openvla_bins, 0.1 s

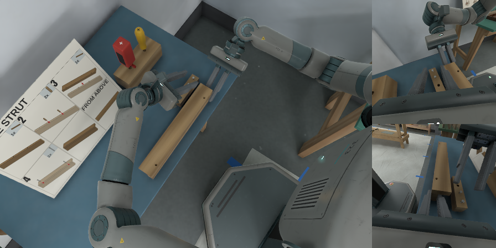R 79 -100 1064, -45 81 38, -83 -54 17, 18. L 9 -152 1012, 61 -34 72, 66 71 -23, 44. Base. Camera 1002, 0 -31 -95

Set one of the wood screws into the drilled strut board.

128 128 128 128 128 128 0 128 130 132 128 128 128 87 128 128 128
